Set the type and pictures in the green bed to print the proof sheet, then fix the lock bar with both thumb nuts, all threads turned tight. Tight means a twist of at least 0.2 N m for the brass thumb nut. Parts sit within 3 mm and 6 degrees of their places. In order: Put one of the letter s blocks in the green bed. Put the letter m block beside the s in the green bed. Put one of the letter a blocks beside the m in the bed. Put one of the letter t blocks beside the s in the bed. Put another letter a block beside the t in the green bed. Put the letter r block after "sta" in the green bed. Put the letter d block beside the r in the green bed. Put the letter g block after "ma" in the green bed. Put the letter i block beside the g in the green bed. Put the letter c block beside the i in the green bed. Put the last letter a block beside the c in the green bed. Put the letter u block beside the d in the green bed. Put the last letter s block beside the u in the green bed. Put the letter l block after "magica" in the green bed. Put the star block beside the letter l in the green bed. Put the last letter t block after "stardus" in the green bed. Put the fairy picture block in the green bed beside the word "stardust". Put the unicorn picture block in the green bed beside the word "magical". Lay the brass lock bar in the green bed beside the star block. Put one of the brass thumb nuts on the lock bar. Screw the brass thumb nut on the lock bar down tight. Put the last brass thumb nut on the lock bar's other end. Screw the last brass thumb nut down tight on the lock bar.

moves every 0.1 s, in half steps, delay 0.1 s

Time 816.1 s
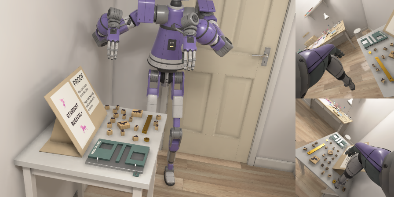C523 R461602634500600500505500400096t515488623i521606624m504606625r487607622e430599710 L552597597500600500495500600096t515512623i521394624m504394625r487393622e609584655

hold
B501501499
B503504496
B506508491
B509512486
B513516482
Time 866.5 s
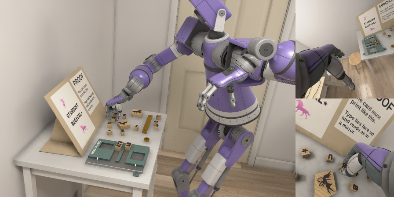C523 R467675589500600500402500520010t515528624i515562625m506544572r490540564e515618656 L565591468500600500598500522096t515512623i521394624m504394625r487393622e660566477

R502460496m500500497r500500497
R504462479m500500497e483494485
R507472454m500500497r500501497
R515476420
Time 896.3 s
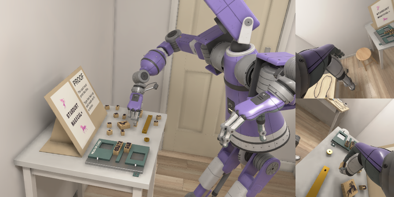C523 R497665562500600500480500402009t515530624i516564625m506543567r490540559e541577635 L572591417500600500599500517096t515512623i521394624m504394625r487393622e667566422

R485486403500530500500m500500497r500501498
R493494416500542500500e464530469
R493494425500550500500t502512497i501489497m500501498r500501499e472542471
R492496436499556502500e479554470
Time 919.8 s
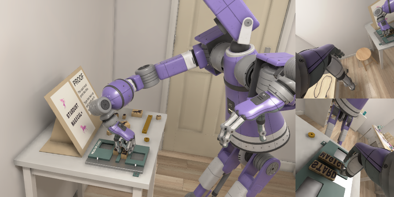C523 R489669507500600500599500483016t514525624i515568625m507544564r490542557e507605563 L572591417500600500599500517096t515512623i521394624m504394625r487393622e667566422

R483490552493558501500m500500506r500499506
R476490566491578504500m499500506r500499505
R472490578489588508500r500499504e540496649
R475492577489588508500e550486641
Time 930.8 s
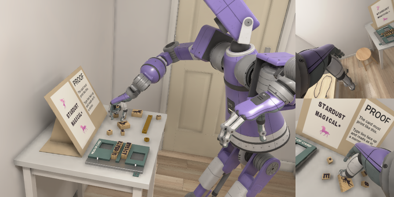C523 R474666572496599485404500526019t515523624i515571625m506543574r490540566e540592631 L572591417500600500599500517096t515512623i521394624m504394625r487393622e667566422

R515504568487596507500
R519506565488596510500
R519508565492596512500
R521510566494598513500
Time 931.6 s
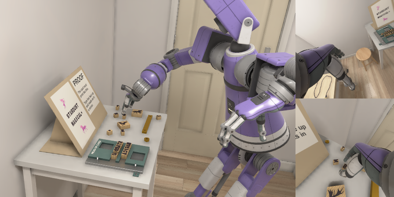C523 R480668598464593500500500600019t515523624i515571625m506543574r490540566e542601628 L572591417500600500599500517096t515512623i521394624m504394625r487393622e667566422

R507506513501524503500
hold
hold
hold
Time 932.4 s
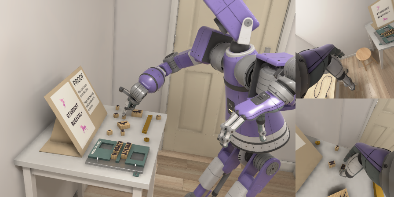C523 R481673601463593506515500599019t515523624i515571625m506543574r490540566e541605626 L572591417500600500599500517096t515512623i521394624m504394625r487393622e667566422

R500516500t500504500i500495500
R500510500
Rt500503500i500495500
Rt500503500i500495500
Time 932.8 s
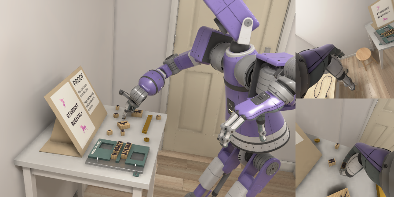C523 R481676601463593506515500599014t515526624i516567625m506543574r490540566e541607625 L572591417500600500599500517096t515512623i521394624m504394625r487393622e667566422

Rt500503500i500495500
Rt500503500i500495500
R500498500i500496499
R500490500t500507498i501492497m500500497r500501498
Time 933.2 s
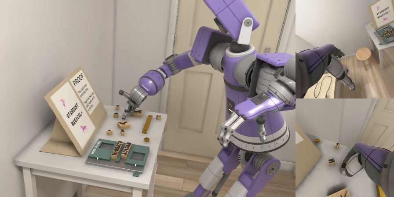C523 R481676601463593506515500599011t515527624i515564626m506543574r490540566e541607625 L572591417500600500599500517096t515512623i521394624m504394625r487393622e667566422

R500482500t501511497i502489496r500500497
R500468500m500500497r500500497
R500460496t501512497m500500497r500500497
R500466478500490500500m500500497r500500497
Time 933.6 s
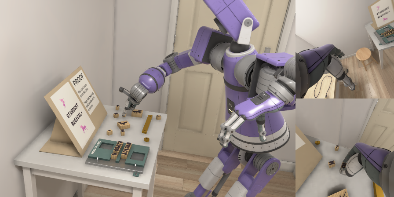C523 R481671601463593506515500599010t515528624i516562625m507544571r490540563e541605626 L572591417500600500599500517096t515512623i521394624m504394625r487393622e667566422

R499476453500478500500m500500497
R499482421500464500500m500500497r500501497
R495478393500452500500e481518475
R495480379500444500500m500500497r500501497e476522468
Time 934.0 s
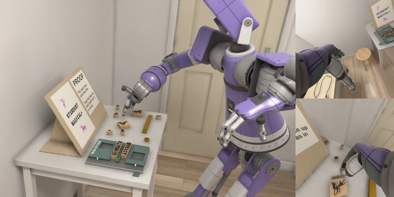C523 R481666589462593498496500600010t515528624i516562625m507544567r490541559e540605625 L572591417500600500599500517096t515512623i521394624m504394625r487393622e667566421

R495484375500442500500e476526463
R498492374498442499500m500500497r500501498e478532460
R496492377498444499500e476528459
R496494373500442500500e473526455
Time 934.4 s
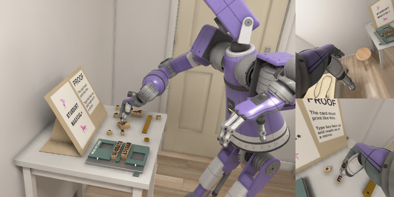C523 R480663563467593484456500590010t515528624i516562625m507544564r490542556e535611618 L572591417500600500599500517096t515512623i521394624m504394625r487393622e667566421

R493496374499442502500m500501499r500501499e472522453
R494498377499442502500e474518454
R494500377498442499500e473516451
R493502374498442499500e471514446
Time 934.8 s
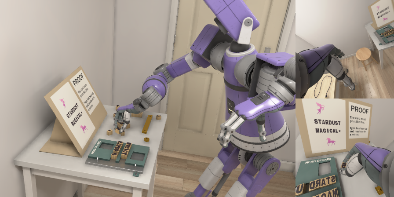C523 R479662536476593472423499564010t515528624i516562625m507545563r490543555e529616608 L572591417500600500599500517096t515512623i521394624m504394625r487393622e667566421

R493508378498444499500e471510446
R495512384498448499500e476508445
R494514394498452499500e478506449
R495514420497462501500e484504461
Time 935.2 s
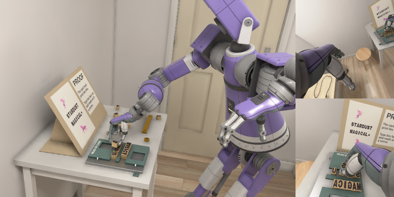C523 R478663511489593465405500530010t515528624i516562625m507545563r490543555e523618596 L572591417500600500599500517096t515512623i521394624m504394625r487393622e667566422

R498512445497474501500e489502472
R499508475
R500504491500496500500
hold
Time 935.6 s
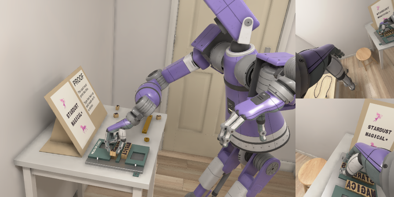C523 R478665500494593463401500515010t515528624i516562625m507545563r490543555e520619589 L572591417500600500599500517096t515512623i521394624m504394625r487393622e667566422

hold
R499512502498502499500
R497526501498504499500
R497530501500504500500
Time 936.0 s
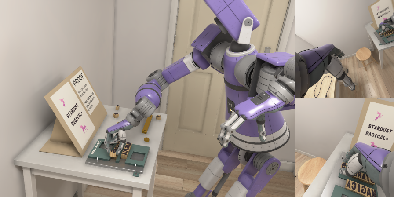C523 R478667501494593463401500515010t515528624i516562625m507545563r490543555e521619589 L572591417500600500599500517096t515512623i521394624m504394625r487393622e667566422

R500526500
R502518501
R501514503
R502508510
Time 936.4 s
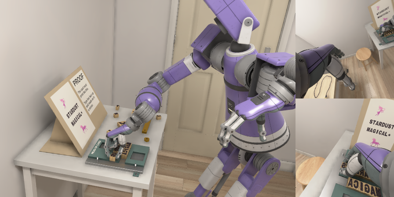C523 R478672501494593463401500517010t515528624i516562625m507545563r490543555e522622588 L572591417500600500599500517096t515512623i521394624m504394625r487393622e667566422

R503504517
R503500521
R503500521
R502500514
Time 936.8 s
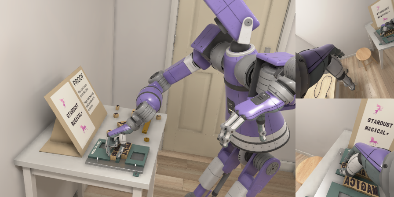C523 R478673504494593463401500517010t515528624i516562625m507545563r490543555e523621591 L572591417500600500599500517096t515512623i521394624m504394625r487393622e667566422

hold
hold
hold
R500502500t501506499i500495499
Rt499500500i500499500
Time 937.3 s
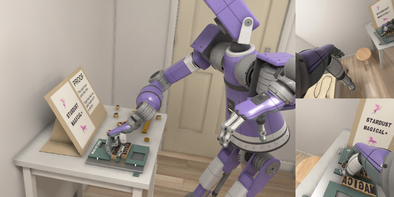C523 R479673505494593463401500517010t515528624i516562625m507545563r490543555e524621592 L572591417500600500599500517096t515512623i521394624m504394625r487393622e667566422

R502500501t500499500i500501500
Rt500498500i500501500
R503496499t500498500i500502500
R503492499t500498500i500502500
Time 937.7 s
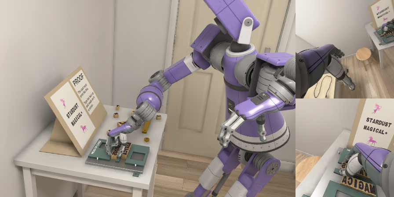C523 R479673505494593463401500517013t515526624i516564626m507545563r490543555e524621593 L572591417500600500599500517096t515512623i521394624m504394625r487393622e667566422

R500482500
R499476502500496500500i500503500m500499503r500499503e489484508
R500478509503482499500t500498500i500505500m500499507r500499505
R504486520505462498500t500498500m500498507r500499506
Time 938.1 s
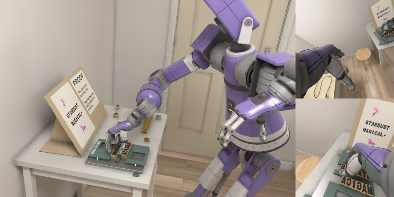C523 R479669506494593463401500514016t515525624i516567626m507544564r490542557e523620593 L572591417500600500599500517096t515512623i521394624m504394625r487393622e667566422

R509488536509434500500t500498500m500500506r500499505
R512486548511414501500i499501500m499500505r500499505
R515486555510410503500r500499504e491410572
R516488553507414504500r500499503e488410555
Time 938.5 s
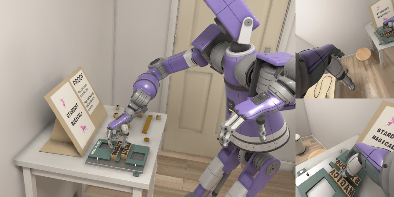C523 R482667514511595472406500466019t515523624i515571626m506543573r490541564e522609605 L572591417500600500599500517096t515512623i521394624m504394625r487393622e667566422

R517492551507422504500e490422538
R516492553504428504500
R518494549504434504500
R518496549504434504500
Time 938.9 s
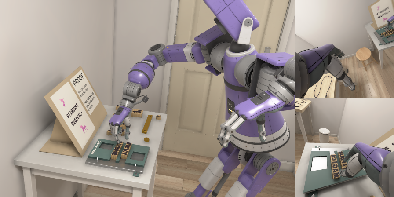C523 R486665525519597485437500422020t515523624i515571626m506543574r490540566e520593614 L572591417500600500599500517096t515512623i521394624m504394625r487393622e667566422

R522498551503432504500
R525500553502430505500
R531498563501422507500
R539500575501410507500
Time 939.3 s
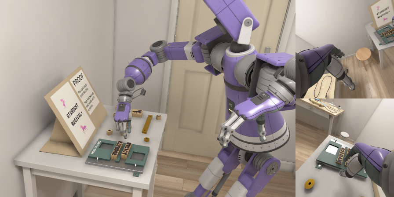C523 R490665536519598497481500402020t515523624i515571626m506543574r490540566e522589617 L572591417500600500599500517096t515512623i521394624m504394625r487393622e667566422

R543500588499402506500
R549500596499398506500
R553500600496398507500
R555502605497396505500
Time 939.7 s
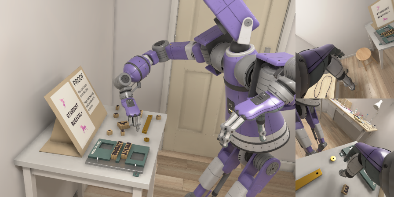C523 R499665555511599506548500413020t515523624i515571626m506543574r490540566e524589620 L572591417500600500599500517096t515512623i521394624m504394625r487393622e667566422

R557504606496398504500
R558506613496396503500e523480525
R561506615495398502500e530476530
R562508618496398500500e539474535
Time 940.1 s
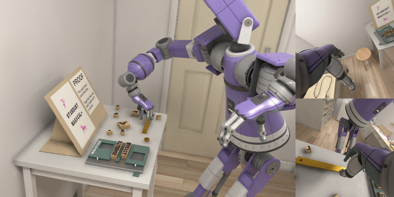C523 R511665577502600506594500467020t515523624i515571626m506543574r490540566e529586625 L572591417500600500599500517096t515512623i521394624m504394625r487393622e667566422

R562510618496402500500
R558512612495408497500
R552512593497424496500
R538508568499446497500
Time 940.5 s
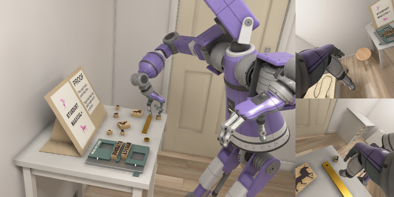C523 R523667600500600501594500533020t515523624i515571626m506543574r490540566e538580633 L573591417500600500599500517096t515512623i521394624m504394625r487393622e667566422

R522504542500466500500
R509502518500484500500
hold
hold
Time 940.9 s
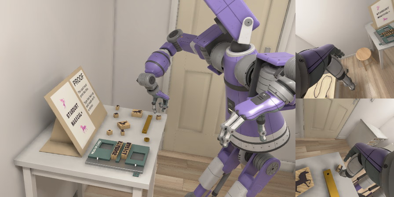C523 R527668607500600499585500552020t515523624i515571626m506543574r490540566e544577636 L573591417500600500599500517096t515512623i521394624m504394625r487393622e667566422

R498518499
R500534500
R499536502
R500526500t500502500i500496500
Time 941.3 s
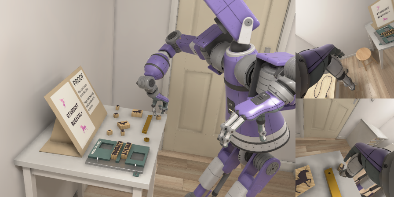C523 R527673607500600500585500552020t515523624i515571626m506543574r490540566e542579635 L572591417500600500599500517096t515512623i521394624m504394625r487393622e667566422

R500516500t500505500i500494500
R500510500i500494500
Rt500504500i500494500
Rt500504500i501494500
